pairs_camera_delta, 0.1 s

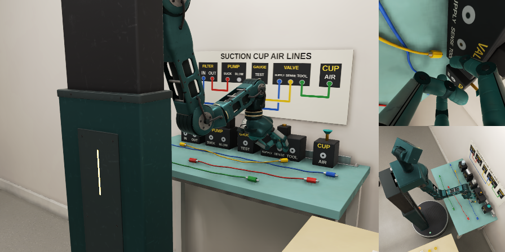R 316 82 1207, 67 68 31, 71 -71 2, 34, tips 0 29 106, 20 12 152, -20 11 153. Base. Camera 376, 0 -98 -20

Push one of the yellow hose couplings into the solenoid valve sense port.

position x=+6 y=+21 z=+5 rotation rx=-0.6 ry=-0.7 rz=+0.8 grip=+1 thumb thumb_x=+0 thumb_y=+0 thumb_z=+0 index index_x=+0 index_y=+0 index_z=+1 middle middle_x=-1 middle_y=+0 middle_z=+0 | base forward=+0 left=+0 turn_left=+0.0
